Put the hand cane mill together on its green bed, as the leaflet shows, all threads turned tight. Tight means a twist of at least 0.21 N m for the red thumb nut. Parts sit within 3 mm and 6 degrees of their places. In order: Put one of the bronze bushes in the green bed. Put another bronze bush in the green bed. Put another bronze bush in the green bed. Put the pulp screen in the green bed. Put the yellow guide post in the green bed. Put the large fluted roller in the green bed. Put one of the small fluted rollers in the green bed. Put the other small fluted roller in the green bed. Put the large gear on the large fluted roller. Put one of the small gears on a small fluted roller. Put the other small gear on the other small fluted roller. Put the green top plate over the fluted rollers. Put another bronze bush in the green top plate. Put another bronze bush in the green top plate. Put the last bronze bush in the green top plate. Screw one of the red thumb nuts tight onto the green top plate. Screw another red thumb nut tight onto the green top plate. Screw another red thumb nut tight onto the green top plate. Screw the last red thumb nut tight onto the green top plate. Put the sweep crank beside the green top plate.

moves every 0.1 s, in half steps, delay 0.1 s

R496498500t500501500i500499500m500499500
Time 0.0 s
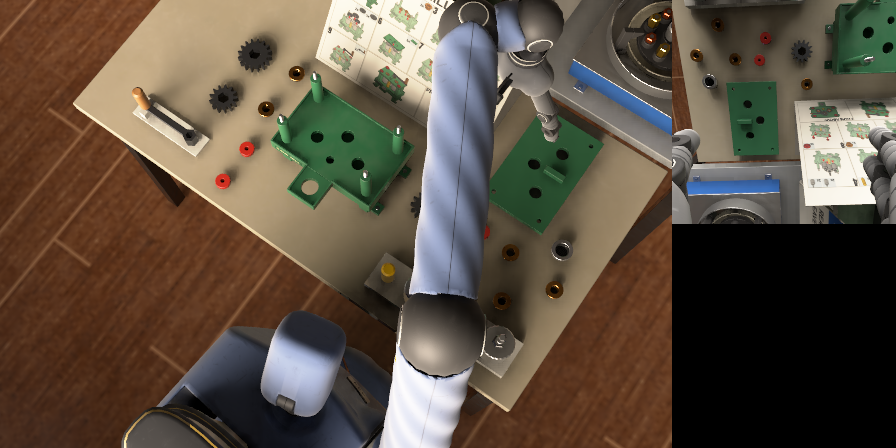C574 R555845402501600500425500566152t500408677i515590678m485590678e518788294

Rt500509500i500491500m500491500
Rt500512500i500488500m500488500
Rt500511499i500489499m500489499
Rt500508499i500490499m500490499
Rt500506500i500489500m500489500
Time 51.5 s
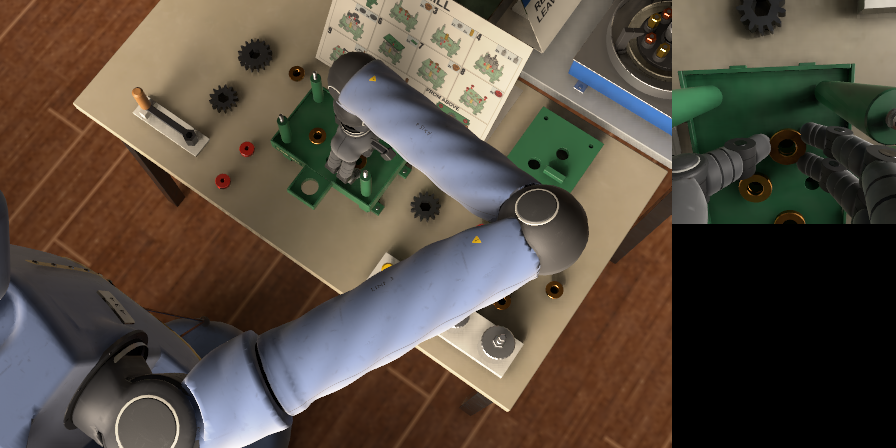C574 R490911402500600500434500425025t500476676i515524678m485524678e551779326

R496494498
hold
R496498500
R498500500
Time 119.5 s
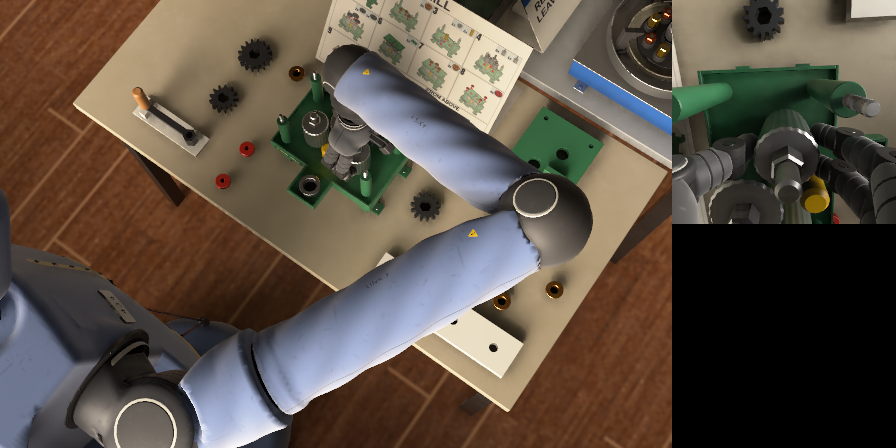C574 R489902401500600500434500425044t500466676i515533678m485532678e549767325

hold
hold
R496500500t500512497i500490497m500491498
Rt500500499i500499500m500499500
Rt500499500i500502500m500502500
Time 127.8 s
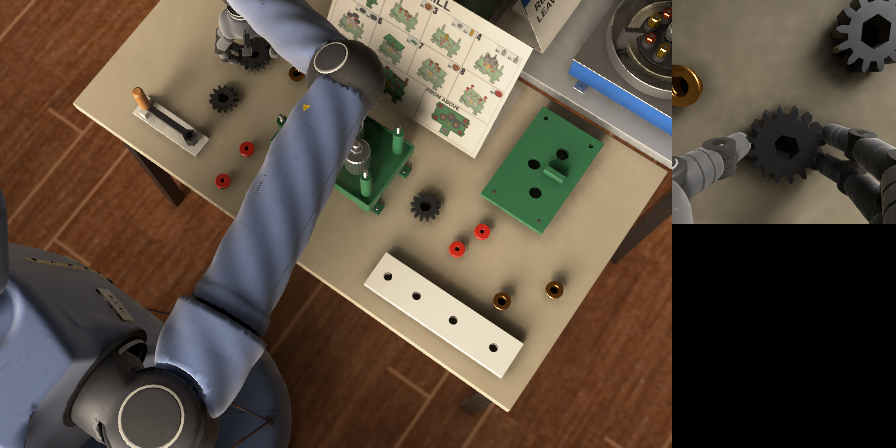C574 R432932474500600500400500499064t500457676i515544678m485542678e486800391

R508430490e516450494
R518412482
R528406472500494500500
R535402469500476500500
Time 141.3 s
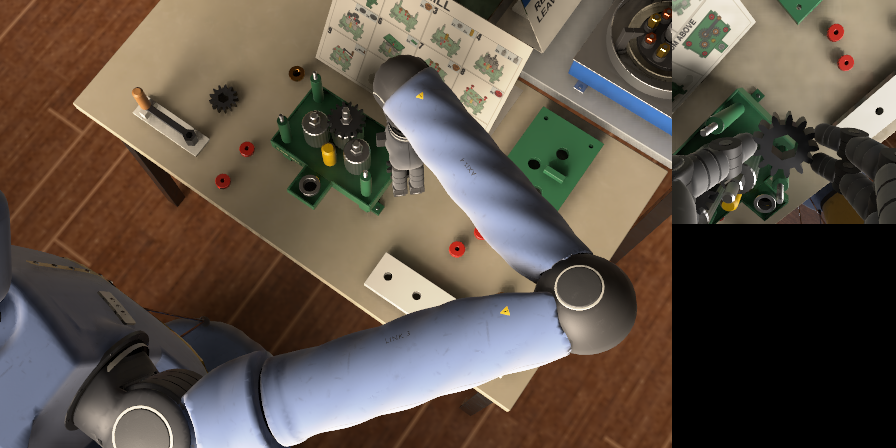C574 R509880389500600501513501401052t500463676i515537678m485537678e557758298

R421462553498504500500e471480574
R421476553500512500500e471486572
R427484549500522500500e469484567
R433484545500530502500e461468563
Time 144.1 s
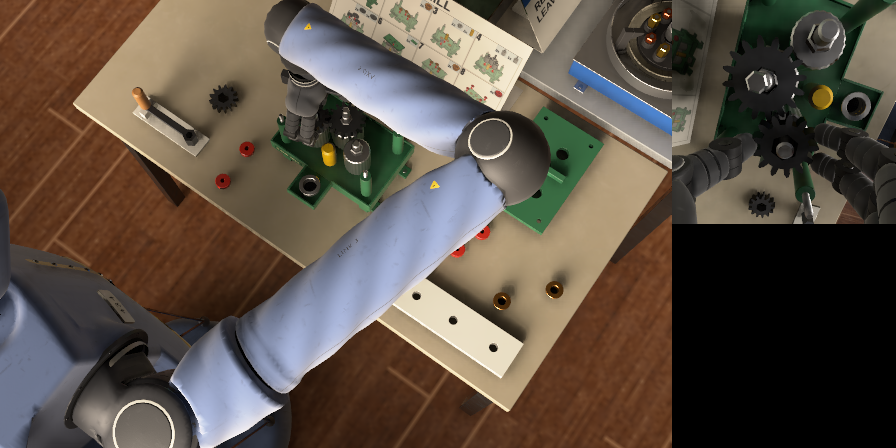C574 R468889416500600500464500407052t500463676i515537678m485537678e536760344

hold
hold
R496502498
R496510498
R498512500
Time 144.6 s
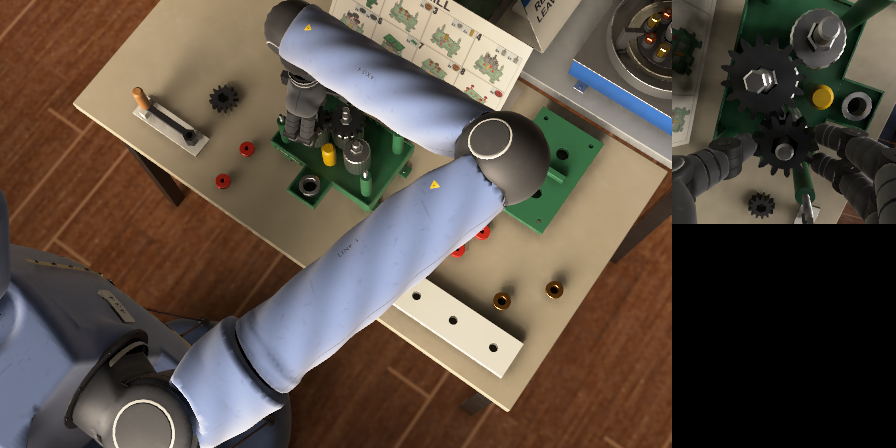C574 R468891416500600500463500407052t500463676i515537678m485537678e536761344

R498508500
R496502500
hold
hold
R498500500t500510498i500492499m500491499
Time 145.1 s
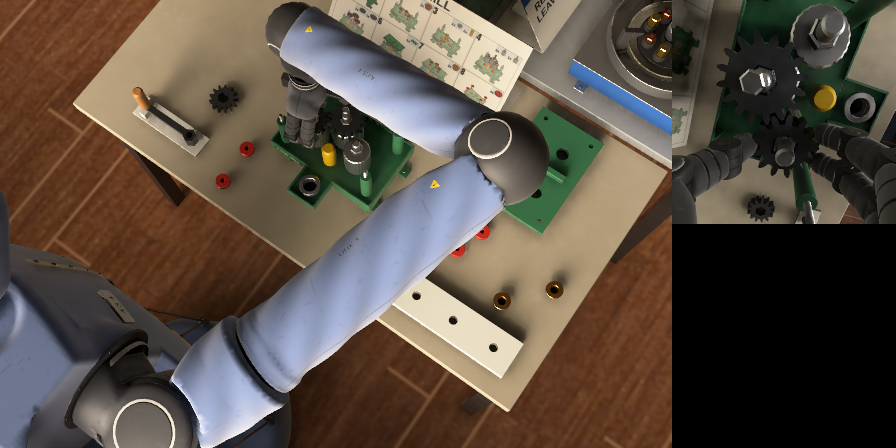C574 R468892416500600500464500407054t500461677i515538678m485538678e536762345

Rt500499500i500499500m500499500
Rt500499500i500501500m500501500
Rt500498500i500503500m500503500
Rt500497500i500504500m500504500
Rt500492500i500508500m500508500
Rt500492500
hold
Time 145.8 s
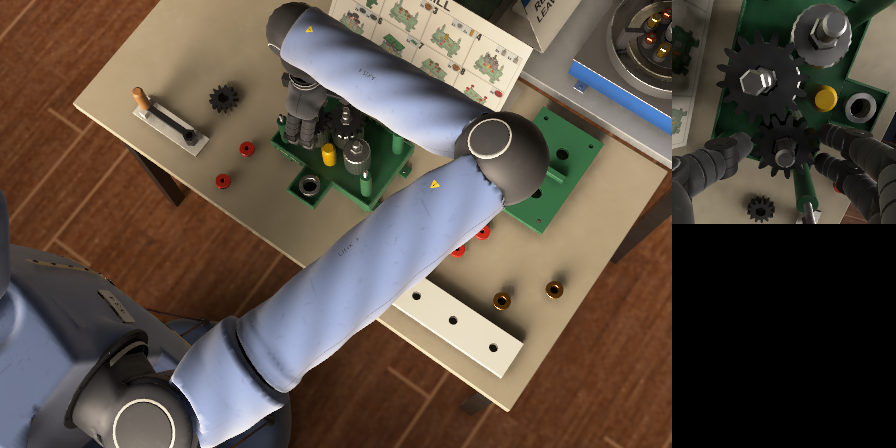C574 R468893416500600500464500407066t500455677i515544678m485544678e536763345

Rt500498500
hold
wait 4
R496492500
R496482500
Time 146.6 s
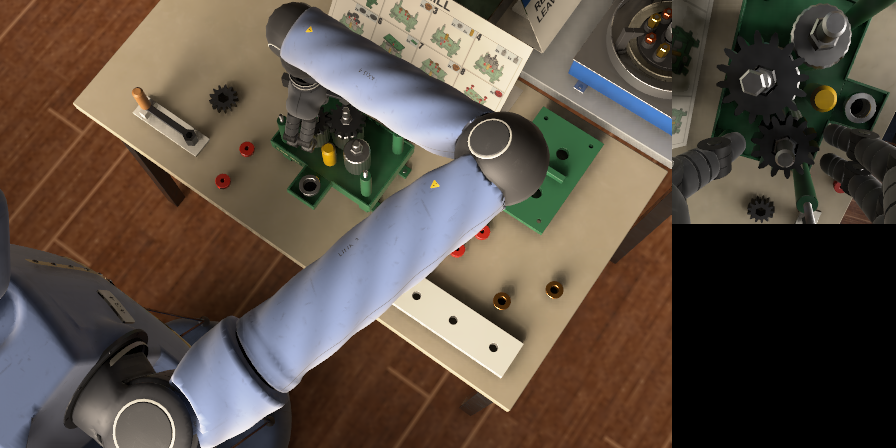C574 R468892416500600500463500407072t500452676i515546678m485547678e536763345

R494464500
R490444500e494464492
R476438504500512500500
R452446511500532500500
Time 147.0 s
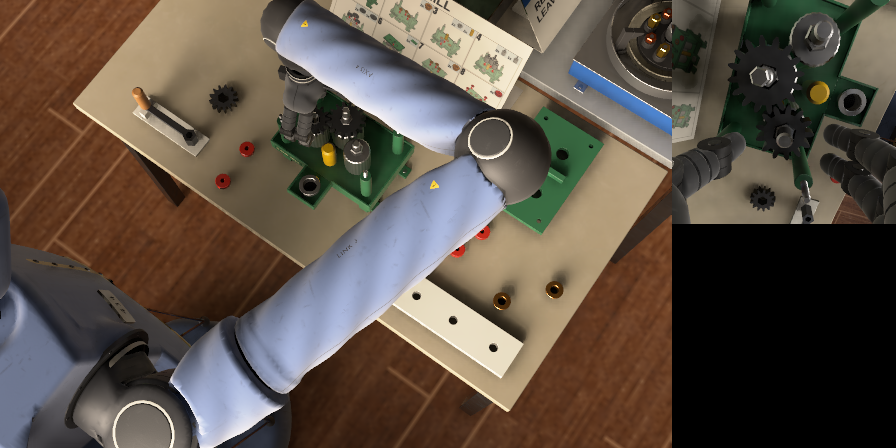C574 R466882417500600500460500408072t500452676i515546678m485547678e535756343

R434464517498550500500
R428484521498564498500e461504551
R428502525498570500500e449488555
R430514527500572500500e451494553
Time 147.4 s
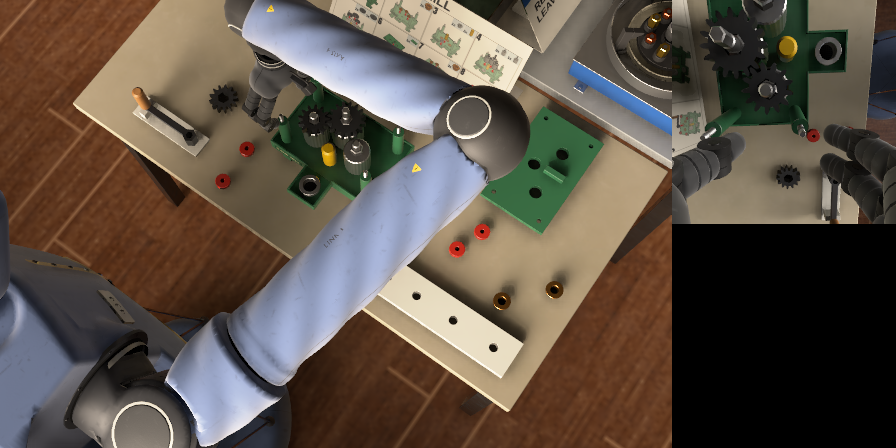C574 R452878421500600500424500435072t500452676i515546678m485547678e526754354

R434526527500570500500e459524553
R437536529500564500500
R441548535500546500500
R441562543500522500500
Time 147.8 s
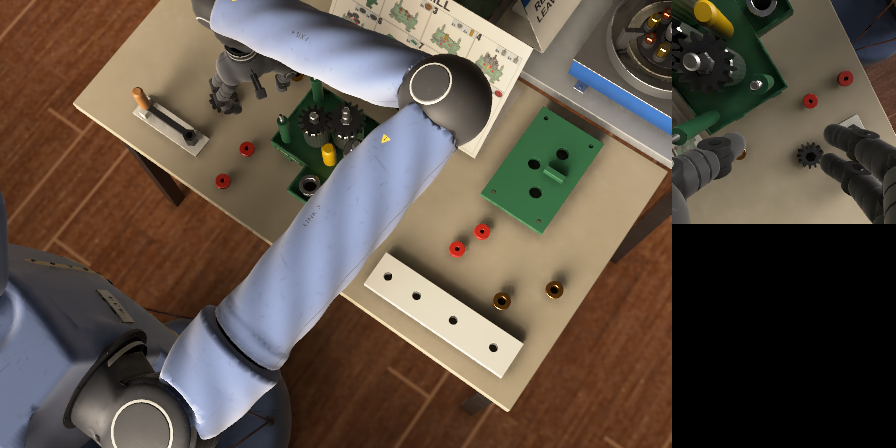C574 R440885427500600499404500472072t500452676i515546678m485547678e519758363

R439568545
R441572545e449554553
R443574545e445554551
R443574545
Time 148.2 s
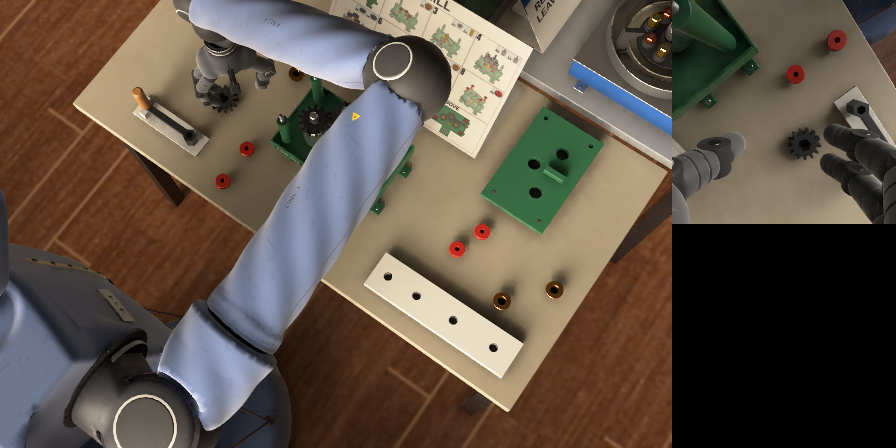C574 R428900437500600499403500477072t500452676i515546678m485547678e508770376

R447574543
R453574539
R461566531
R476552518
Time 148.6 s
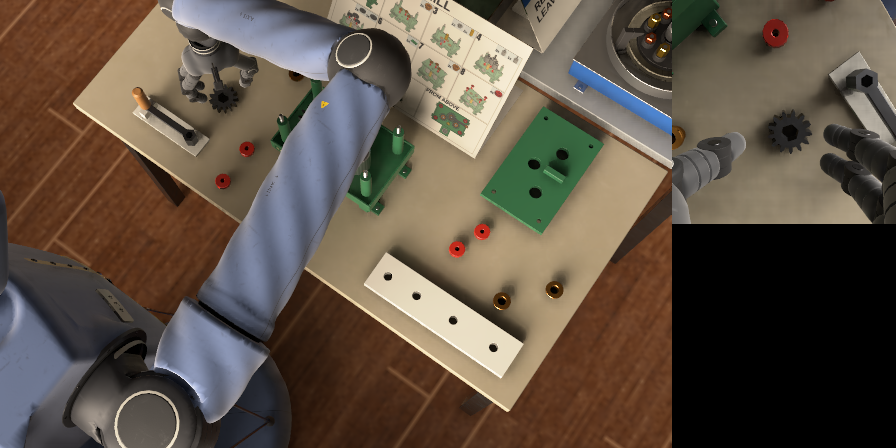C574 R417916446500600498403500477072t500452676i515546678m485547678e495783386

R490532508
R498512502
Re500500500
hold
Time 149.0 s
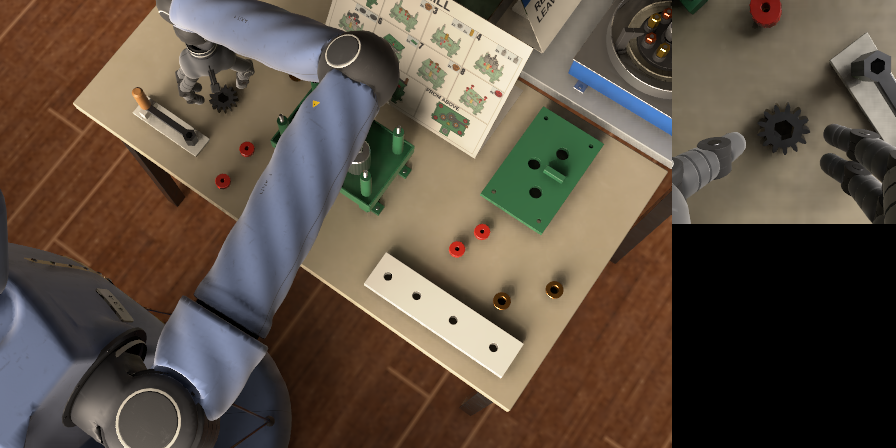C574 R415923448500600499403500477072t500452676i515546678m485547678e491789388

hold
R498516498
R500534498502500500500
R500542498
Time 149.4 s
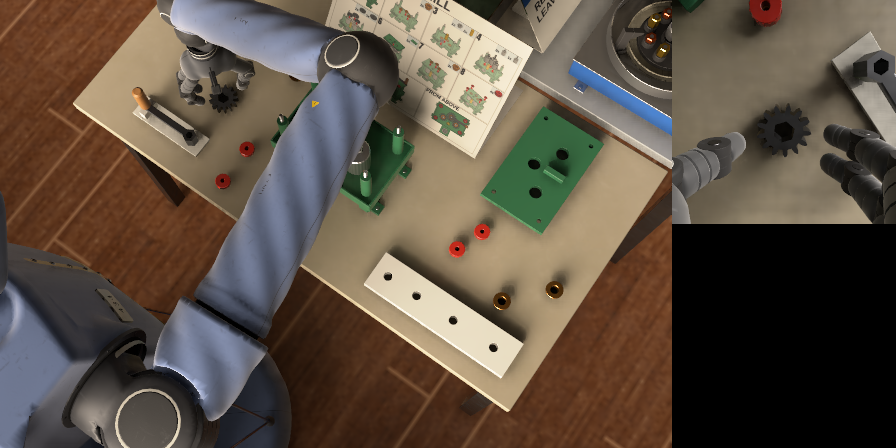C574 R415926448500600500403500477072t500452676i515546678m485547678e491791388

R500538498
R498530498
R498518498
R498506500
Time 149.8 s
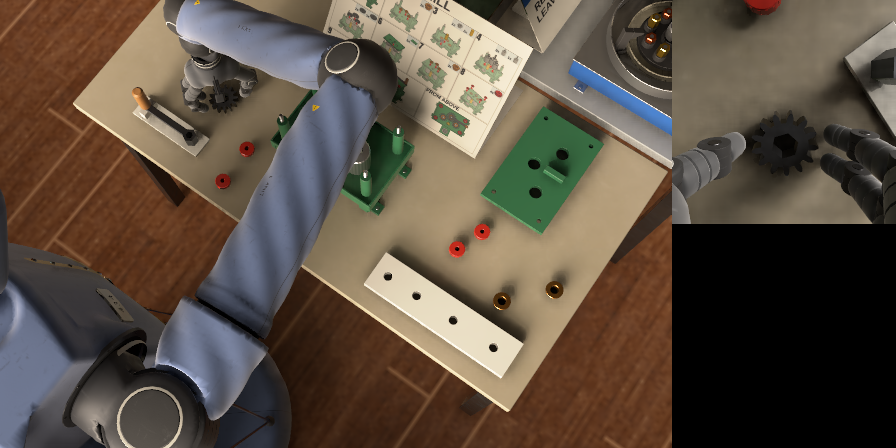C574 R415933448500600500403500477072t500452676i515546678m485547678e490796389

hold
hold
R498498498t500504500i500496500m500496500
R498496498t500512500i500488500m500488500
Rt500512500i500488500m500488500
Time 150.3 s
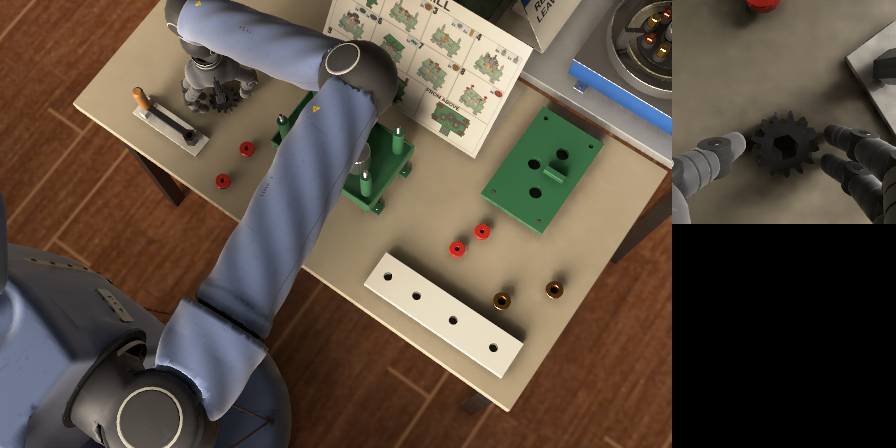C574 R415933447500600500403500477071t500453676i515546678m485546678e491796388

Rt500510500i500489500m500489500
Rt500506499i500496499m500496499
R498498500t500513497i500491498m500491498
Rt500520494i500487496m500487496
hold
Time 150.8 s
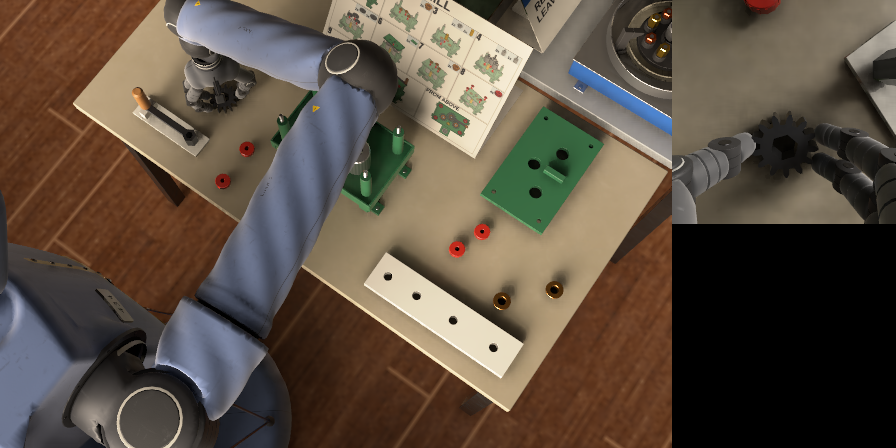C574 R415933447500600500403500477052t500463676i515537678m485537678e491796389

Rt500521494i500484496m500484496
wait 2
R498494500
R498484500
R498470498e502478500
R504450496500496500500
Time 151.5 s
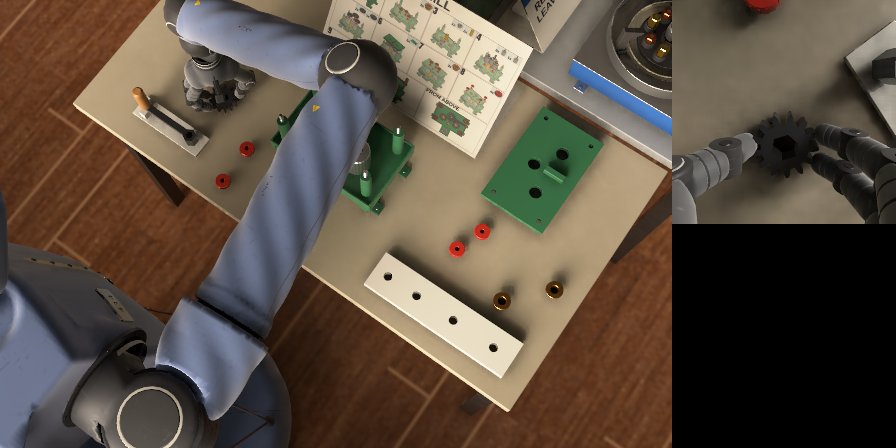C574 R415932448500600500403500477052t500463676i515537678m485537678e491794388

R512432494500488500500
R522416490500468500500
R532410487500448500500e524414478
R534408485498434500500
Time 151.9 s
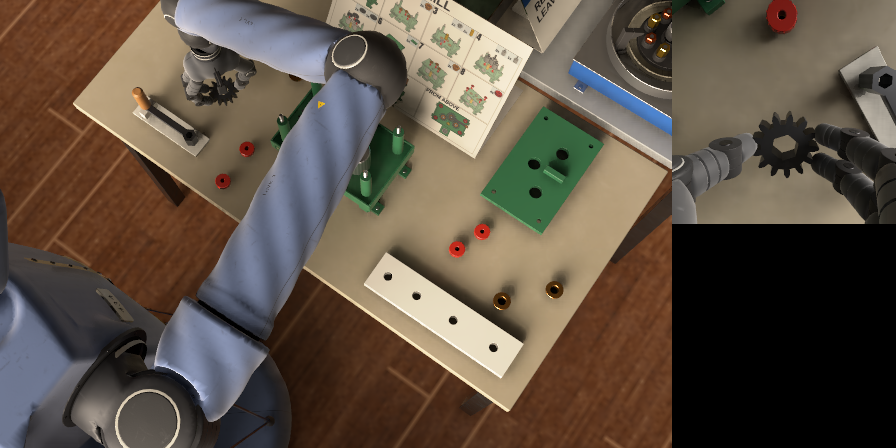C574 R419917446500600501408500461052t500463676i515537678m485537678e496779385

R536410485498428500500
R534414485500426500500
R538414485500426500500e517412466
R540418479498426500500e517412462
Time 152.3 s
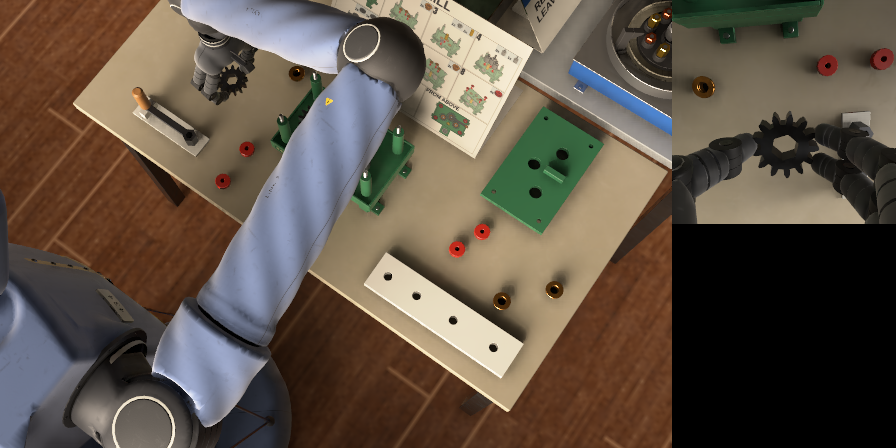C574 R426900443500600501435501424052t500463676i515537678m485537678e500764380

R544420473498426500500e521416456
R549428467500426500500e527424448
R555436461500426500500e531432445
R557446453500428500500e533438441
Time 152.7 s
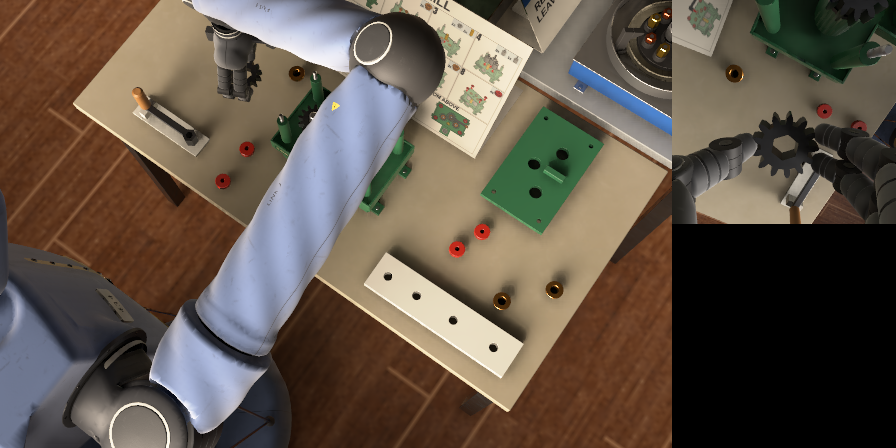C574 R436884437500600501486501401052t500463676i515537678m485537678e505745369

R561454449500428500500e533440439
R563464443498426500500e535448437
R563468441498426500500e535456435
R563474441500426500500e535460433
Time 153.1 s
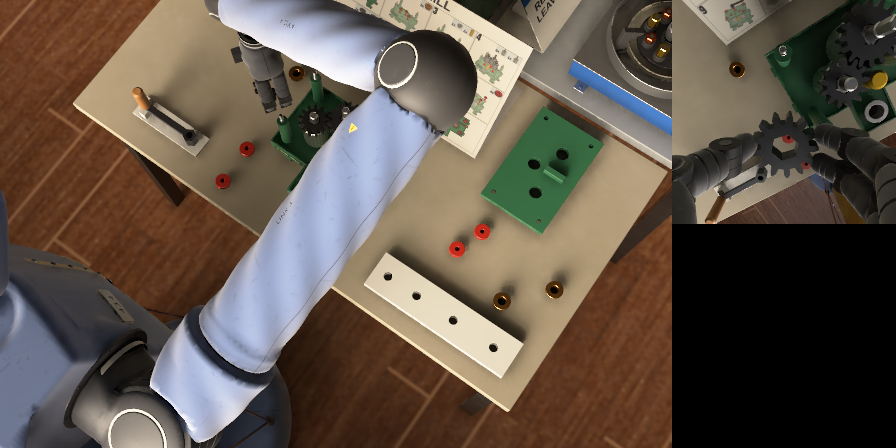C574 R450874426500600501540501409052t500463676i515537678m485537678e512731355

R565476441500428500500e533462433
R569480443500428500500e535472435
R571488445500426500500e557504431
R575500449500428500500e565524433
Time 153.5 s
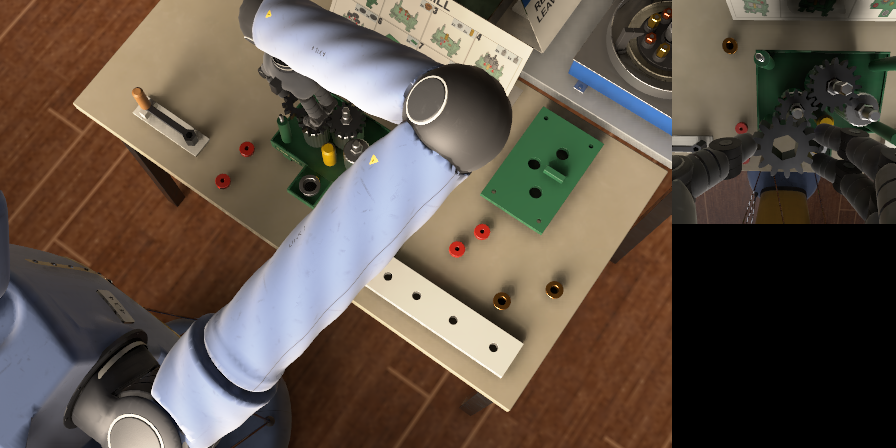C574 R467870412499600501586501449052t500463676i515537678m485537678e524723336

R579512455500432498500e569544437
R579526461498448498500e575568445
R571538467498468498500e569576455
R548542479
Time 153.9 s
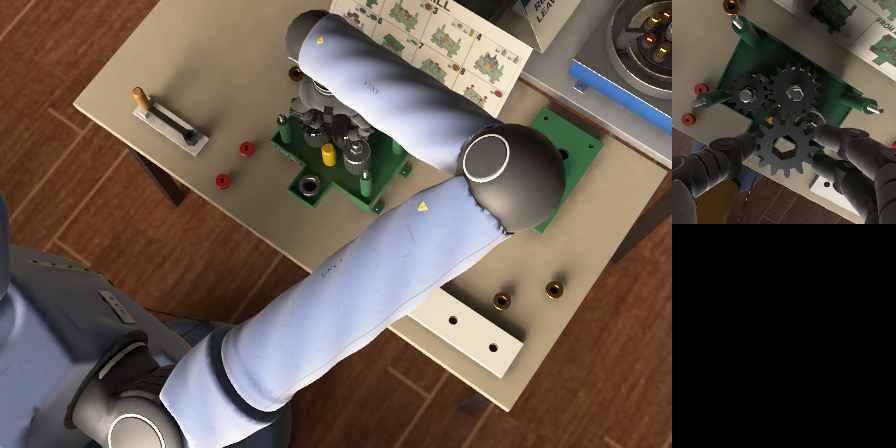C574 R484874403499600500600501491052t500463676i515537678m485537678e539735323

R522538488500496498500
R504520496
hold
hold
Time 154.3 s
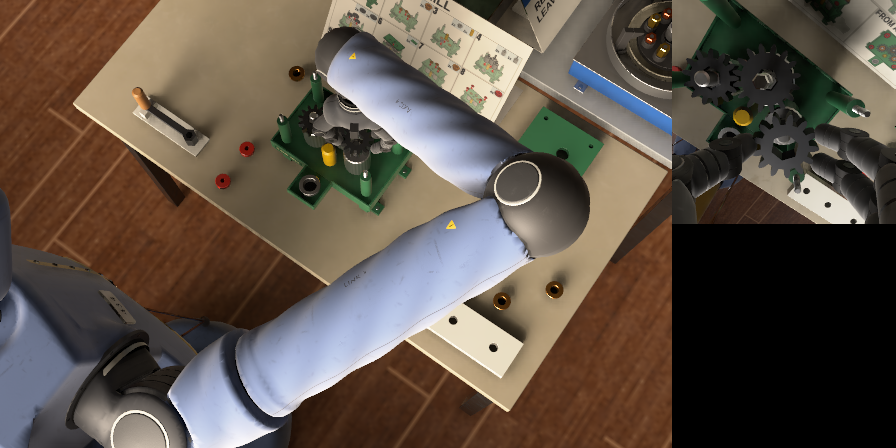C574 R490881400500600500600500495052t500463676i515537678m485537678e541739322

hold
R498504500500504500500
R496512500
R496518500
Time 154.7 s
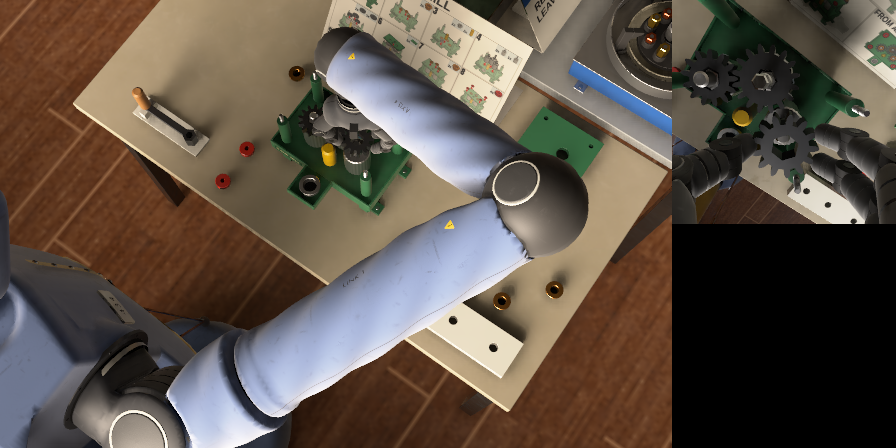C574 R490881400500600500600500494052t500463676i515537678m485537678e541740322

R496518500500502500500
R496516498
R498514498
R498510500
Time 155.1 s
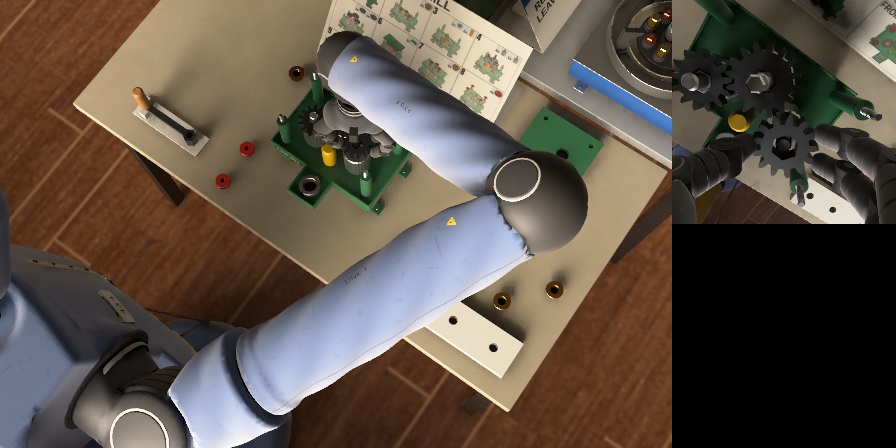C574 R489886400500600500600500493052t500463676i515537678m485537678e542744324

R496506500
R496506500
R496506500
hold
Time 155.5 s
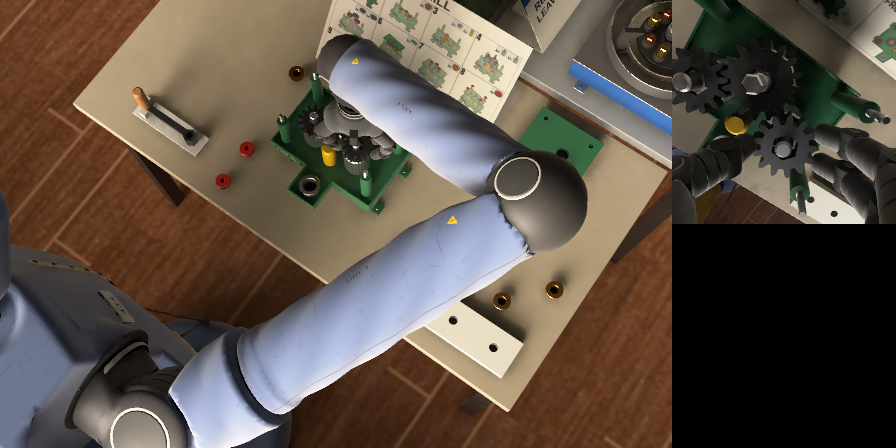C574 R489889400500600500600500493052t500463676i515537678m485537678e542745325

hold
hold
R498502498
R498508498
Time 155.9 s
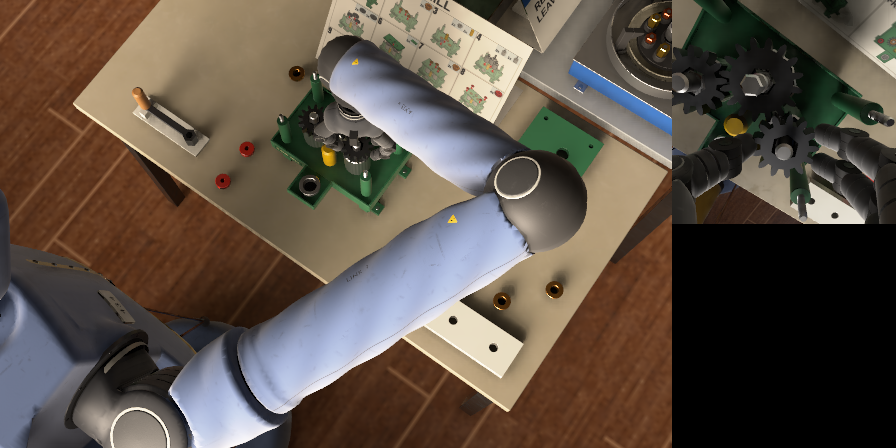C574 R489889400500600500600500493052t500463676i515537678m485537678e542745325

R498512500
R498510500
hold
hold
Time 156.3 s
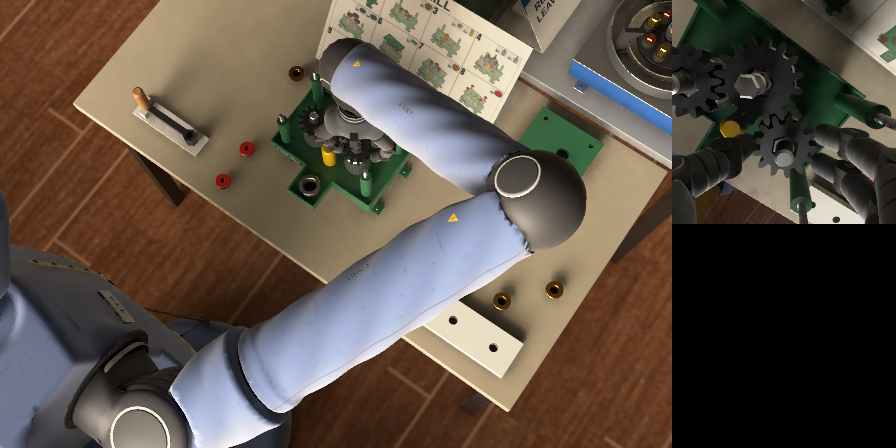C574 R489892400500600500600500493052t500463676i515537677m485537678e543747326

hold
R496500498t500515496i500488498m500488498
Rt500505499i500496499m500496499
R498498500t500499500i500501500m500501500
Rt500498500i500502500m500502500
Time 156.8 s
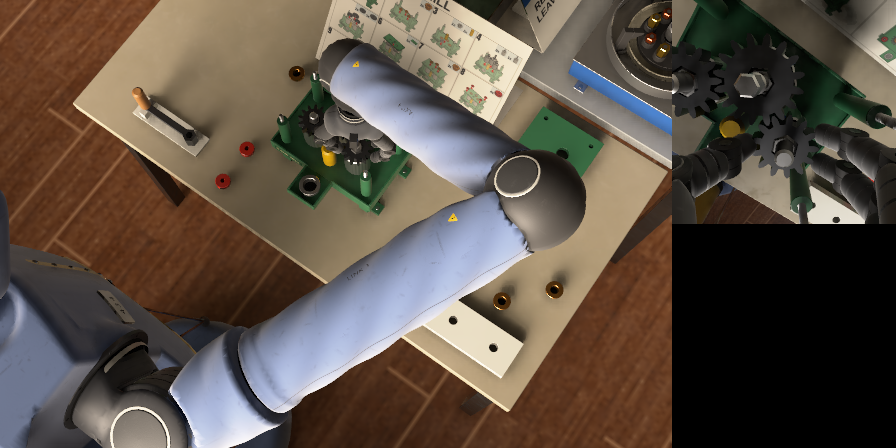C574 R489892400500600500600500493053t500462676i515537677m485538678e543747326

Rt500497500i500503500m500503500
Rt500497500i500504500m500504500
Rt500487500i500512500m500512500
Rt500480500i500519500m500519500
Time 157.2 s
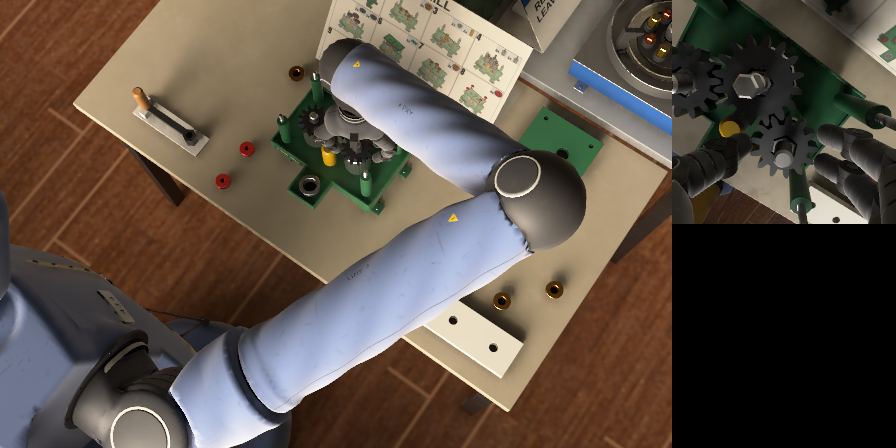C574 R490892400500600500600500493066t500455676i515543678m485544678e543748326

Rt500475500i500525500m500524500
Rt500476500i500524500m500526500
Rt500474500i500522501m500527500
Rt500477500i500523500m500520501
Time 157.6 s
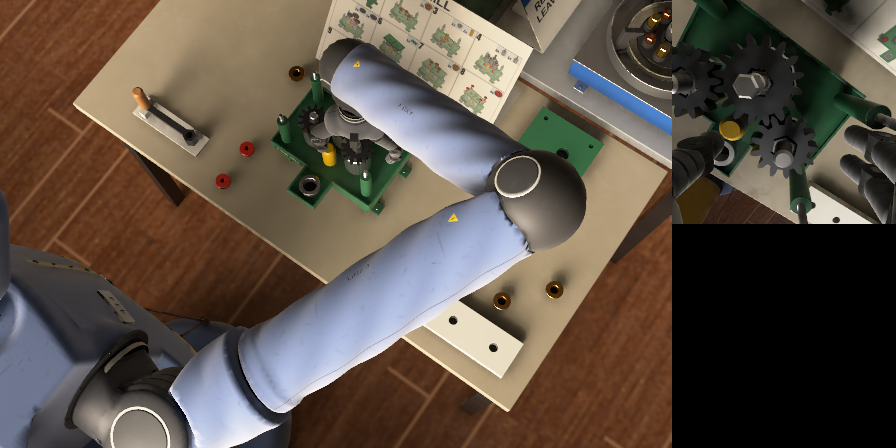C574 R489892400500600500600500493129t500423677i515574678m485576679e543748326

hold
Rt500495500i500509499m500507499
Rt500497499i500503500m500504499
Rt500499499
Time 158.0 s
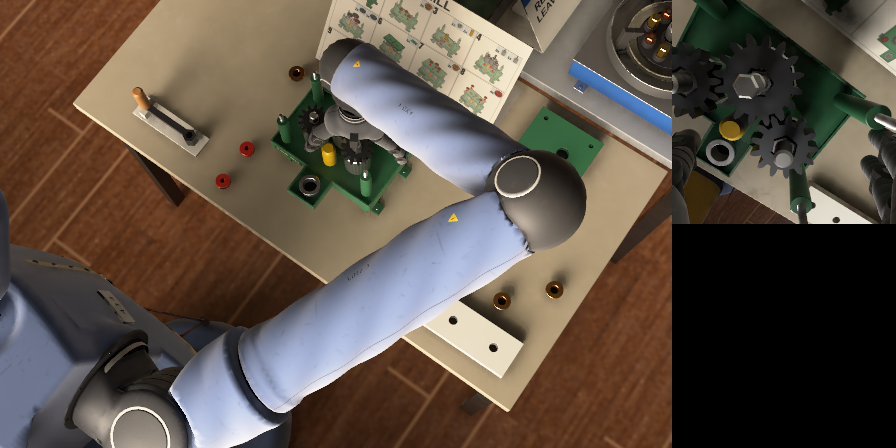C574 R489892400500600500600500493152t500409677i515590678m485589678e543748326

Rt500499500
hold
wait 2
R496496498
R496486498e498490496
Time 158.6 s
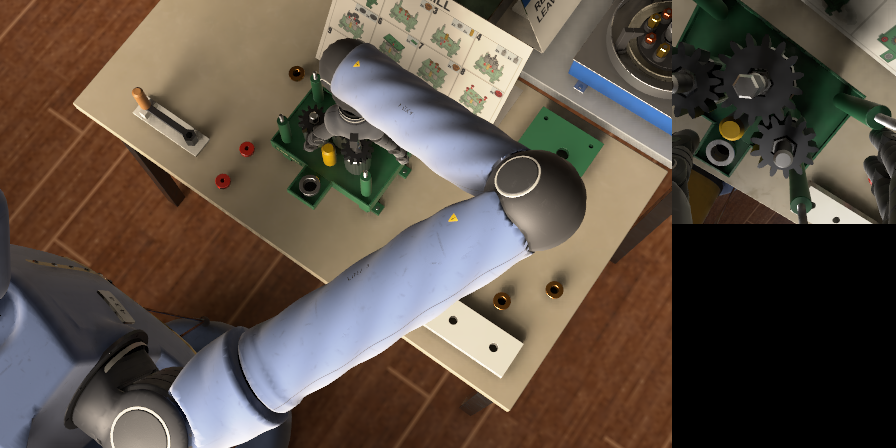C574 R489892400500600500600500493152t500408677i515591678m485590678e543747326

R498472500
R508450498
R522432494
R546426489500504500500e527494436
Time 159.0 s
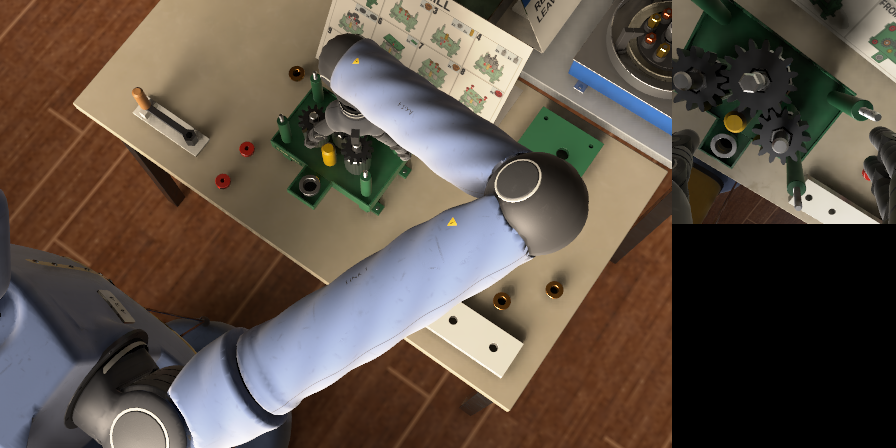C574 R492883400500600500600500492152t500408677i515591678m485590678e543741321

R572434483498510500500e535508427
R594462484498516500500e531510431
R602488488498518500500e525512444
R604508494500520498500e527526454
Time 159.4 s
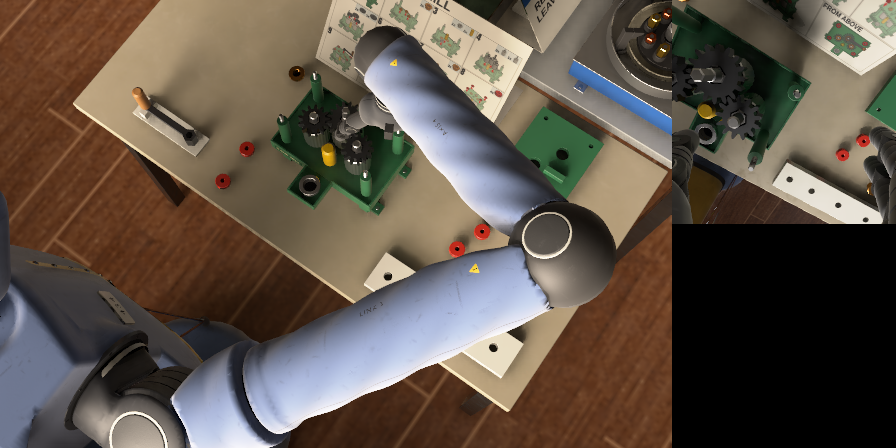C574 R511874397499600500598501482152t500408677i515591678m485590678e549742306

R604520496500522498500e535556457
R604530494500522498500e533564463
R602534494500520498500
R600532496500520498500
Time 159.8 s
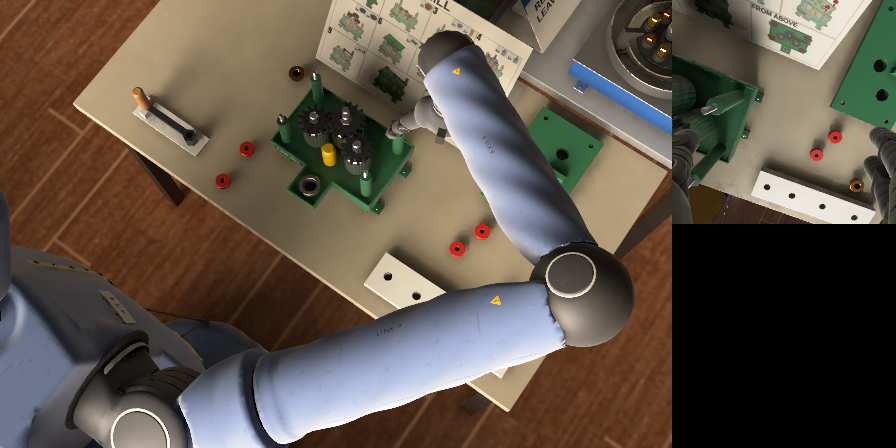C574 R531879396499600500595501469152t500408677i515591678m485590678e555751299

R600536498500522498500
R598540502500522496500
R596546506500520496500
R592552512500520498500e510554514
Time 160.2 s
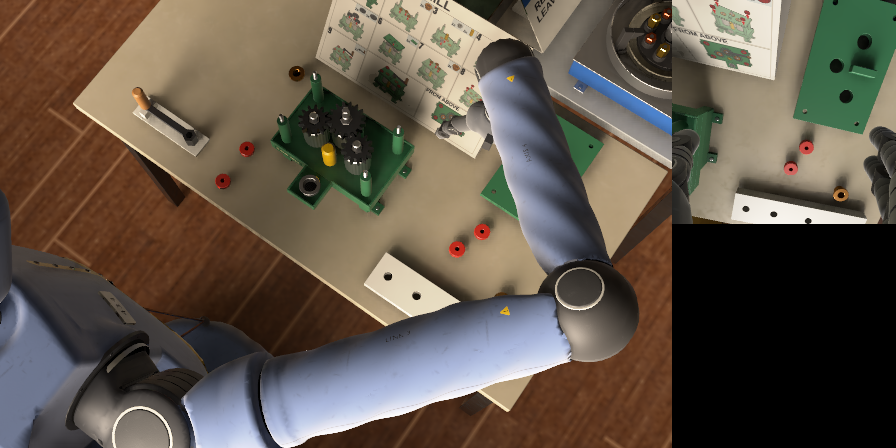C574 R556889396499600499588501453152t500408677i515591678m485590678e558760296

R590558514502520498500e512570516
R586562515502518496500e508568524
R582566517502516496500
R574566519
